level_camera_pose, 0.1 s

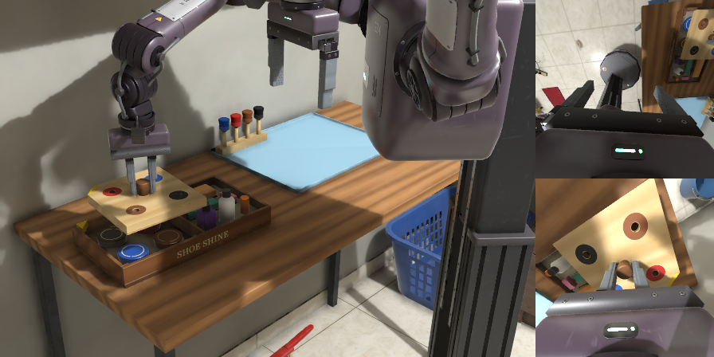R -241 596 1162, 0 100 0, -96 0 -29, 27. L 51 316 938, 0 100 0, -56 0 83, 110. Base. Camera 734, 0 44 90, 100 -1 0
R440649540500600500404500471027 L513579485500600500444500583110 B500500500

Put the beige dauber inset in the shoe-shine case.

R437656537499600500405499468000 L513579484
